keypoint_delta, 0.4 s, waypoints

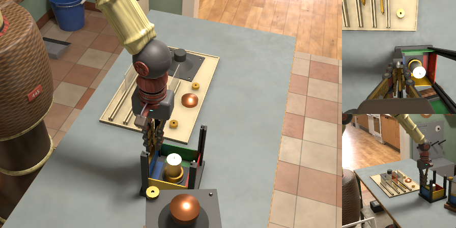R -28 765 626, 1 100 0, 97 0 -25, 8. Base. Camera 881, 2 72 69, 100 -2 0

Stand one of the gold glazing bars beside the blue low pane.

R500518501489500502511500497 B500500500
